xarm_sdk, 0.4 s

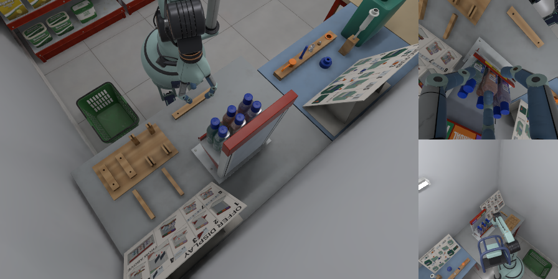R 354 -56 330, 15 0 -99, -41 91 -7, 49, tips 0 -32 146, 28 16 147, -28 16 147. Base. Camera 726 -189 975, -31 15 -94, 41 91 1
arm.set_servo_cartesian([354.2, -56.4, 330.4, -176.1, 7.7, -154.9])
arm.set_gripper_position(291)
arm.move_thumb(0.0, -32.1, 146.4)
arm.move_index(28.1, 16.1, 146.8)
arm.move_middle(-28.1, 16.2, 146.7)
base.move(0.0, 0.0, 0.0)

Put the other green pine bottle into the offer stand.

finish()
